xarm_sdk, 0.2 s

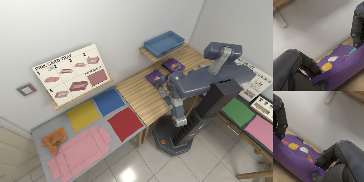R 442 29 34, 42 43 -80, 68 43 59, 3, tips 17 41 122, 21 59 126, 4 59 125, -13 53 122, -28 55 109. L 403 152 34, 59 -9 -80, -80 -6 -59, 4, tips 17 -41 122, 21 -60 125, 5 -60 125, -12 -56 122, -28 -57 109. Base. Camera -427 669 1225, 55 -18 -81, -28 -96 2
right.set_servo_cartesian([442.0, 28.6, 34.4, 143.3, -6.6, 127.1])
right.set_gripper_position(30)
right.move_thumb(16.9, 40.6, 122.4)
right.move_index(21.3, 59.1, 125.7)
right.move_middle(4.1, 58.9, 125.3)
right.move_ring(-12.7, 53.3, 121.8)
right.move_little(-27.5, 55.3, 109.4)
left.set_servo_cartesian([403.4, 151.7, 34.1, -143.5, -6.2, -90.5])
left.set_gripper_position(38)
left.move_thumb(16.5, -40.6, 121.6)
left.move_index(20.7, -59.9, 124.8)
left.move_middle(4.5, -60.1, 124.6)
left.move_ring(-12.5, -56.2, 122.2)
left.move_little(-28.0, -57.3, 109.2)
base.move(0.0, 0.0, 0.0)

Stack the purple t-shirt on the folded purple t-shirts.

right.set_servo_cartesian([451.4, 31.0, 53.5, 139.8, -6.1, 127.5])
right.set_gripper_position(0)
right.move_thumb(16.8, 50.9, 118.2)
right.move_index(20.6, 48.5, 121.8)
right.move_middle(4.0, 55.0, 123.2)
right.move_ring(-12.5, 53.7, 122.0)
right.move_little(-27.0, 56.0, 109.4)
left.set_servo_cartesian([412.6, 154.7, 53.2, -139.7, -5.8, -90.9])
left.set_gripper_position(0)
left.move_thumb(16.4, -48.6, 118.6)
left.move_index(20.9, -52.3, 122.4)
left.move_middle(4.7, -56.9, 123.4)
left.move_ring(-12.4, -55.5, 122.0)
left.move_little(-27.9, -58.1, 109.2)
base.move(0.0, -0.3, 0.0)
